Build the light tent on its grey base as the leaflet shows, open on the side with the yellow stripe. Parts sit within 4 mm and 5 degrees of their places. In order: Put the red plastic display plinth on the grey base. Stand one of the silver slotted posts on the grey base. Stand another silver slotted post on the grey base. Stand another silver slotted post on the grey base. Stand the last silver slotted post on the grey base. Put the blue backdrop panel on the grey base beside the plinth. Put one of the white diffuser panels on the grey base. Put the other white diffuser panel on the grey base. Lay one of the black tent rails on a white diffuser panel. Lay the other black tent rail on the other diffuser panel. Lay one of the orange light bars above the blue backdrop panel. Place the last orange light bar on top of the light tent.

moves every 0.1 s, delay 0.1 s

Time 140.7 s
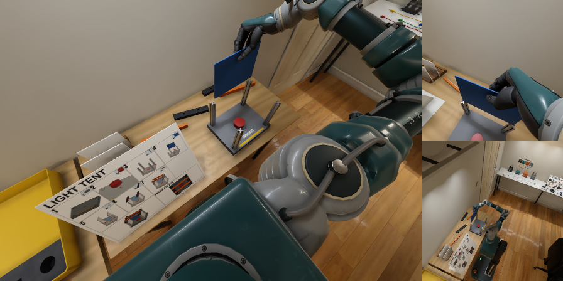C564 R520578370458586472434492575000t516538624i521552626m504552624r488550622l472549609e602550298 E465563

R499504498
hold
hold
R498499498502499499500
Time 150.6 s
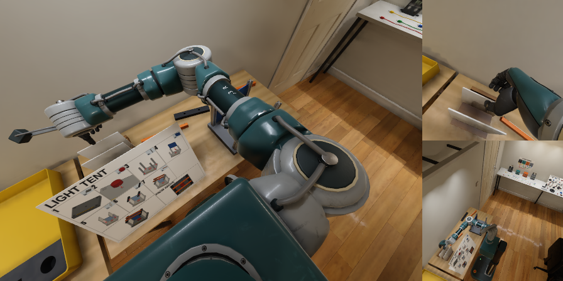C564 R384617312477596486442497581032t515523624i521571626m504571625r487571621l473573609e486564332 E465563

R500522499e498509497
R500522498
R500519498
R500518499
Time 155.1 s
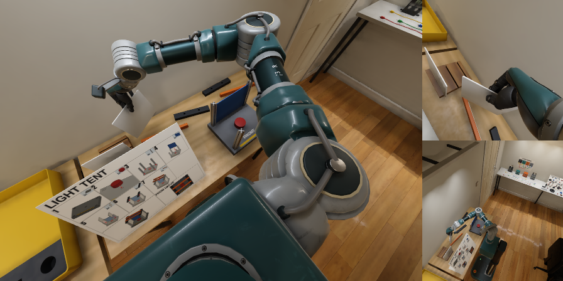C564 R420606339497600491409501540000t516537625i522551626m504552624r488550622l473550609e524552344 E465563

R548484512497482497500
R549484508496482497500
R549484505495482498500t501519493r500496498l501499500
R550484502495482498500
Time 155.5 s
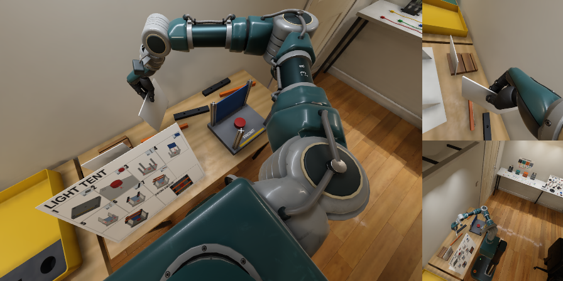C564 R441599344504599487401506516000t516537625i522551626m504552624r488550622l473550609e543550342 E465563

R551483500495482498500
R550482498495482499500
R550481496495482499500
R549481494495481499500
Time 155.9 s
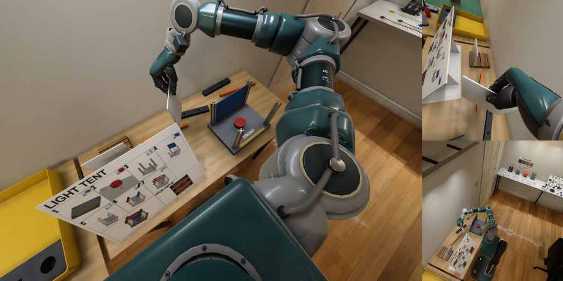C564 R462592344508598482401506490000t516537625i522551626m504552624r487550622l473549609e559551337 E465563

R549480492495481500500
R549480491495481500500
R549480489495481501500
R548480488496481501500
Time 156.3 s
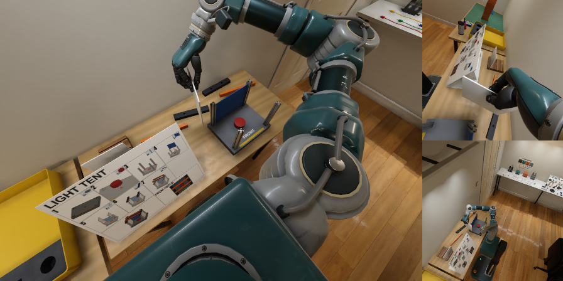C564 R483584341512597479407504463000t516537625i522551626m504552624r487550622l473549609e570551332 E465563

R548480488496481501500
R547480489496482500500
R543489490496483500500
R537500491496486500500
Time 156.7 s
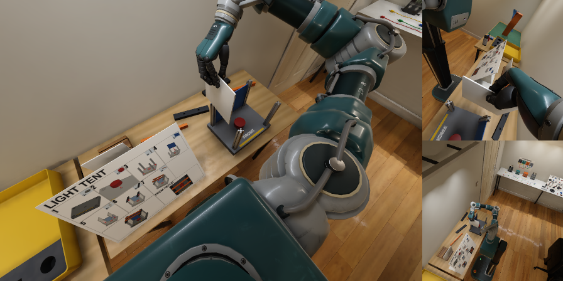C564 R502576337515596478420499441000t516537625i522551626m504552624r487550622l473549609e579550325 E465563

R522511494498491499500
R508516497499496499500
R500513498
hold
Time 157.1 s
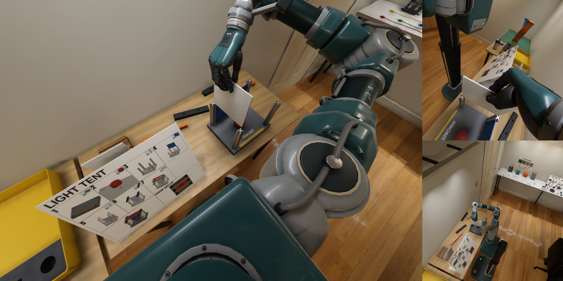C564 R510579335516596477427496432000t516537625i522551626m504552624r487550622l473549609e583551322 E465563

hold
hold
hold
R500499497502502501500
R500498495505503502500
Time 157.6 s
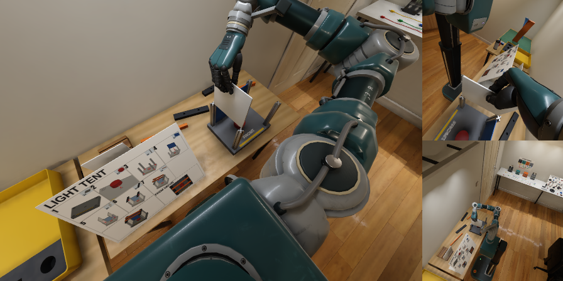C564 R510581335517596477427497432000t516537625i522551626m504552624r487550622l473549609e584551322 E465563

R501497494506503502500
R501498494505502502500
R500502496503501501500
R500505498
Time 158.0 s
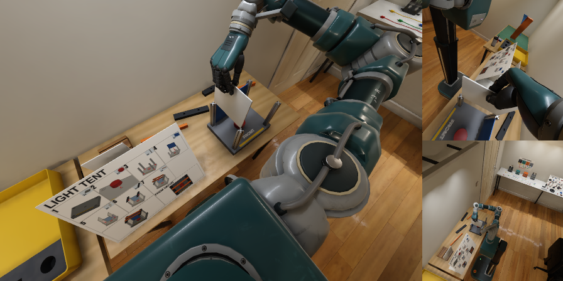C564 R511581334514597482424499435000t516537625i522551626m504552624r487550622l473549609e587550319 E465563

R500507499i498491496m500500501r501496498l499499500
R500506498
R500504496
R501502496t501519493m500498499
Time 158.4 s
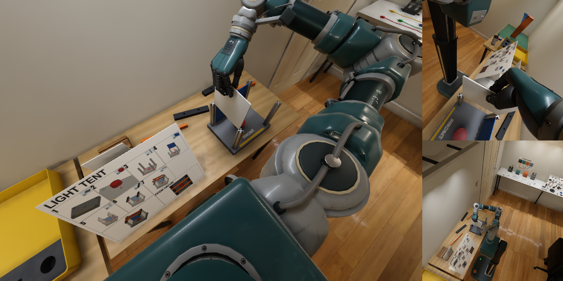C564 R511583334513598484424500435000t515537625i521551626m504552625r487549622l472549609e588551318 E465563

R500502498499500499500
R498503501498500498500
R495505504497500498500
R495506504496500497500
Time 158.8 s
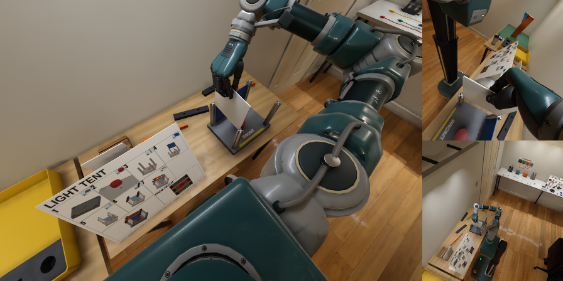C564 R511585334515597482424500435000t515537625i520551626m504551624r487549621l472548609e587551318 E465563

R496504502
R498501500
hold
hold
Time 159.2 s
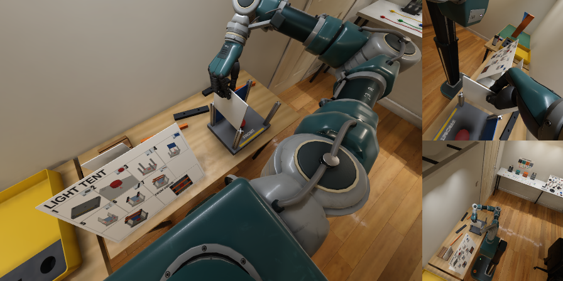C564 R510587335517596478424499435000t515537625i520551626m504551624r487549621l472548609e585552320 E465563

hold
R499510499
R499520499500499499500
R500528498
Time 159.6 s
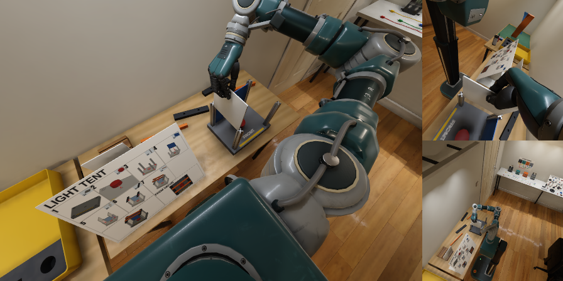C564 R509587335517596479424499435000t515537625i520551626m504551624r487549621l472548609e585552321 E465563

R499532498
R499534498500499500500
R499535498
R500536498
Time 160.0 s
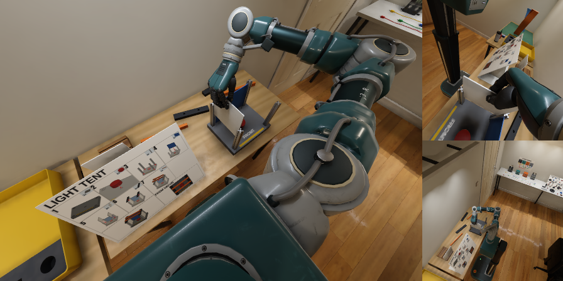C564 R509601335519596479425500434000t515537625i520551626m504551624r487549621l472548609e584554321 E465563

R500536499
R500535499
R500533499
R500526498
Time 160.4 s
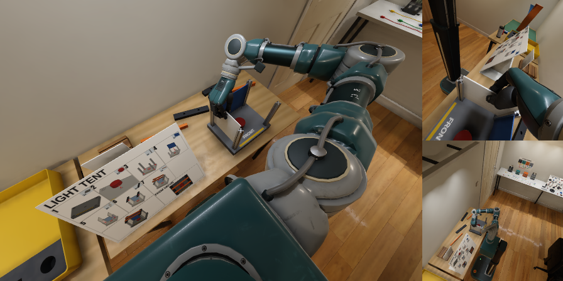C564 R509615335519596478425500433000t515537625i520551626m504551624r487549621l472548609e583557322 E465563

R500518498
R500508498
R499502499
Rt500520493i500492497m500500499
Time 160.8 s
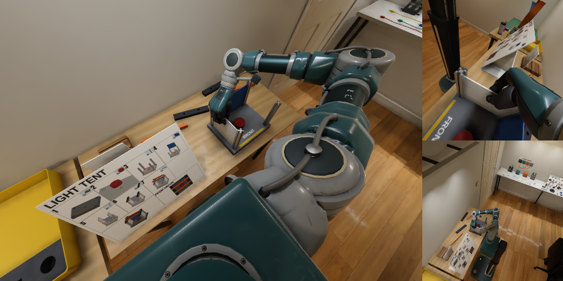C564 R510625335519596479425500433000t515537625i520551626m504551624r487549621l472548609e582559322 E465563

R500500499
Rt500515495i500494498r501498499
Rt500505498i499498499r500499500
Rt500499500i499501500m500500501r500501500l500501500
R500499498t500499500i499502501m500501501l500502500
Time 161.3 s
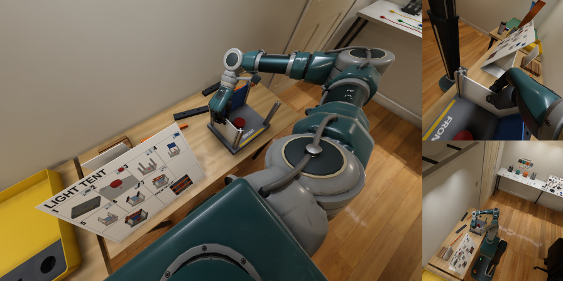C564 R509625335519596479425500434000t515536625i521551626m504552624r487549621l472548609e582559323 E465563

Rt500499500i500503501m500502501r500503500l500503500
Rt500499500i500504501m500503500r500503500l500503500
Rt500496499i500508500m500506500r500508500l500507500
Rt500491499i500515500m500512500r500514500l499516501
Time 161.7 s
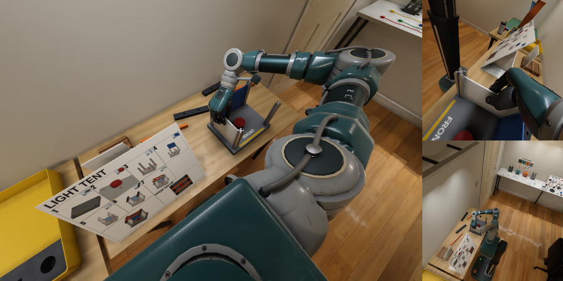C564 R509625335519596479425500434004t515534625i520553626m504554625r487552621l473551609e582559322 E465563

Rt500488499i500517500m500515501r500517500l500519500
Rt500492500i501512499l500513500
Rt500497500r500507500l501508499
hold
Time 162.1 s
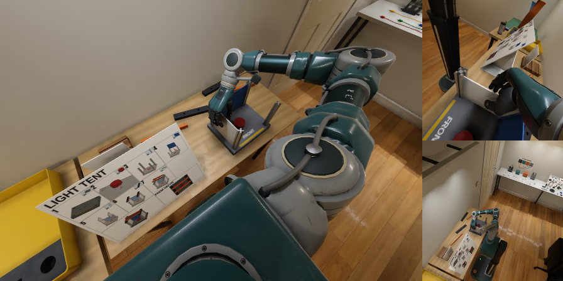C564 R509625335519596479425500434031t515523624i520569626m504569625r487568621l472570610e582559322 E465563

hold
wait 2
E505500
E524497
E555492
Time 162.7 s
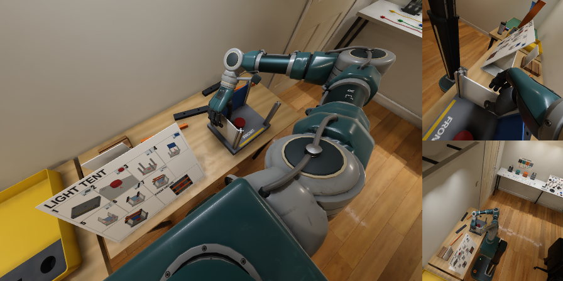C564 R510625335519596479425500434032t515523624i521570625m504570625r487571621l473573609e583559322 E465563

E589487
E619482
E637480
E642479
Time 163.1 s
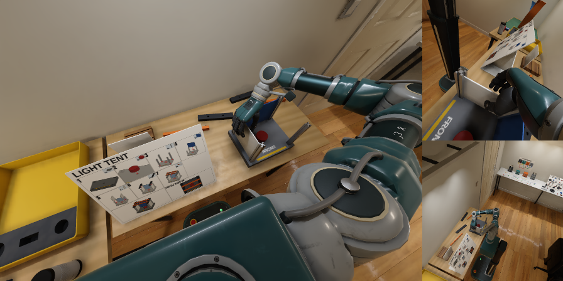C561 R539626325511596474409500459032t515523624i521570625m504570625r487571621l473573609e605560291 E482561

E631480
E607484
E572489
hold
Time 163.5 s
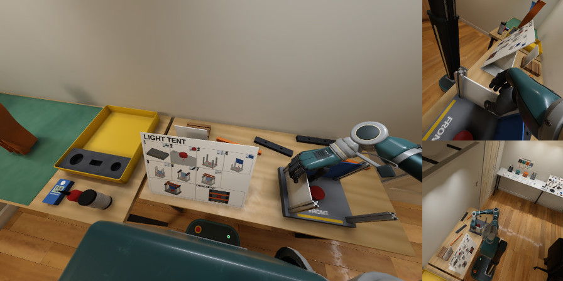C556 R581628286496596472401500514032t515523624i521570625m504570625r487571621l473573609e618561222 E515556

hold
hold
hold
hold
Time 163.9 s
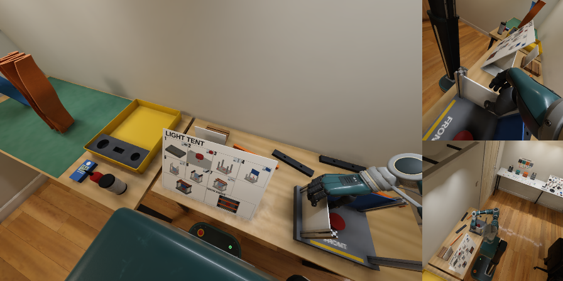C555 R588628274492596473404500527032t515523624i521570625m504570625r487571621l473573609e616562205 E522555

hold
R499498500
R499490500
R499480500
R498469500e500491495
R496464501500501500500e500491496
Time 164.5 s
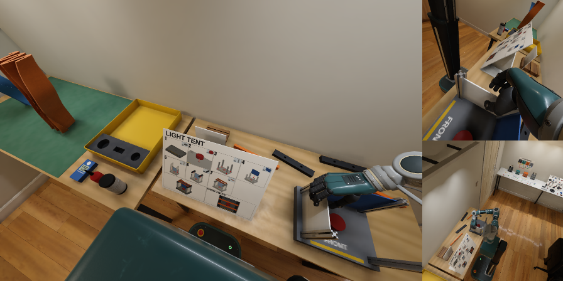C555 R588624273492596473404500528032t515523624i521570625m504570625r487571621l473573609e616561204 E522555

R491466511500505499500e501493500
R484472521501510498500e502495506
R478480529502515497500e501499511
R475487533502518497500e502499512
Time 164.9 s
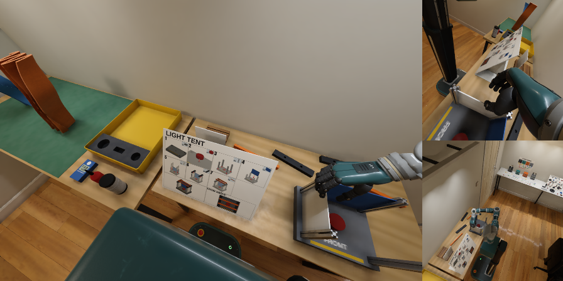C555 R585610278491596474406501535032t515523624i521570625m504570625r487571621l473573609e616557205 E522555

R473491534502518497500e502499514
R473490534503518497500e501501517
R471491533503519497500e501501517
R469492532503519497500
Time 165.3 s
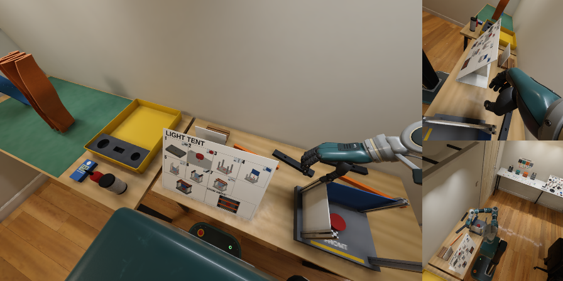C555 R576606291490597479416503555032t515523624i521570625m504570625r487571621l473573609e617557212 E522555

R467493531503518497500
R465494530503518497500
R462497528504519497500
R460498526504519497500
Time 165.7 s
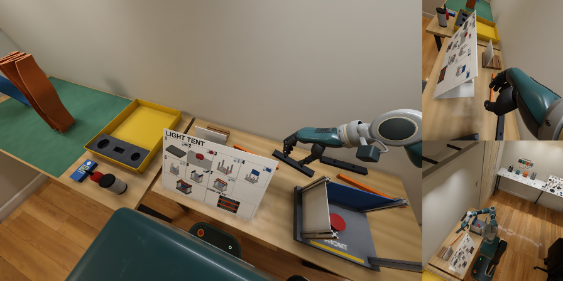C555 R562602307489598486437504577032t515523624i521570625m504570625r487571621l473573609e617558222 E522555

R457499524504518497500
R455500524505518496500
R454502525504519496500e486499551
R454502525503519497500e482500554
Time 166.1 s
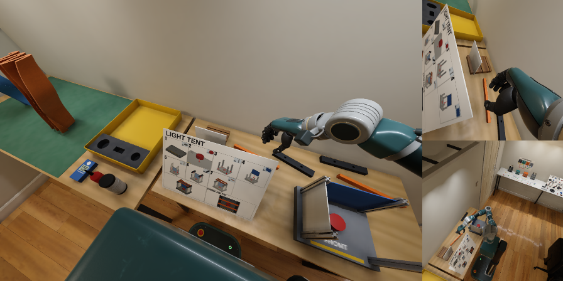C555 R545602318491599494459502591032t515523624i521570625m504570625r487571621l473573609e615558238 E522555

R455503526503519498500e474503557
R456503527503519497500e467504559
R457504528502519497500e463504557
R458505529501519498500e457504554
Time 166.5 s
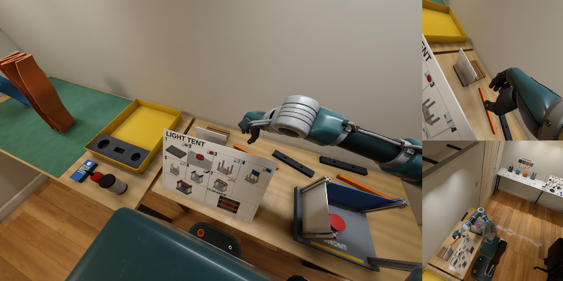C555 R527604329494600500486499599032t515523624i521570625m504570625r487571621l473573609e605559262 E522555

R460505530501519498500e454502549
R460505530501518498500e449502545
R460504530501518497500e447503540
R461506529500518498500e444503535
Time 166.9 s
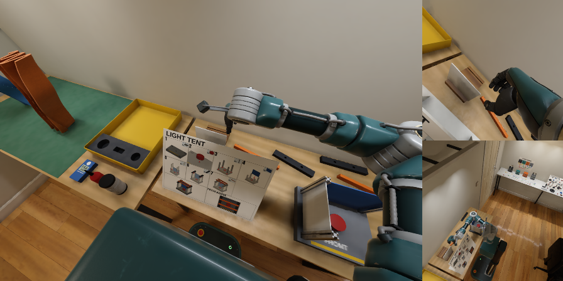C555 R510605342497600502513499599032t515523624i521570625m504570625r487571621l473573609e586559284 E522555

R466513525500516498500e448506527
R473519520501513498500e458510518
R484522512501508499500e475511509
R494521503
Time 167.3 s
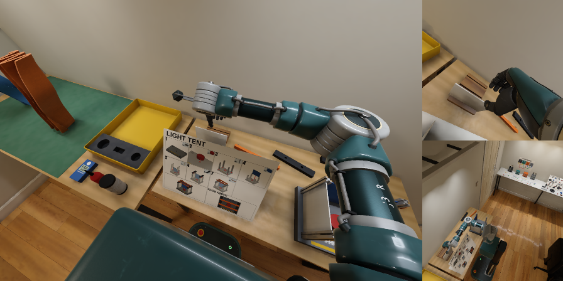C555 R498609352500600502533498594032t515523624i521570625m504570625r487571621l473573609e565562296 E522555

R500512499
hold
R500500499
hold
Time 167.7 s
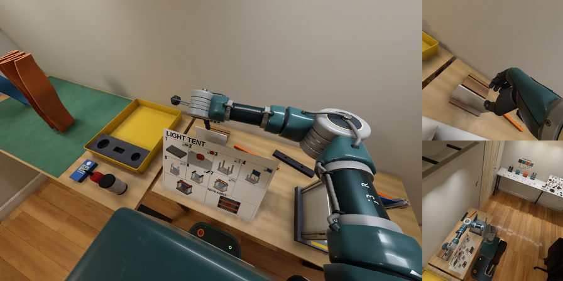C555 R495616355501600502538498593032t515523624i521570625m504570625r487571621l473573609e562564296 E522555

R499501499
R499507498501500500500
R499515497
R500520497501500500500
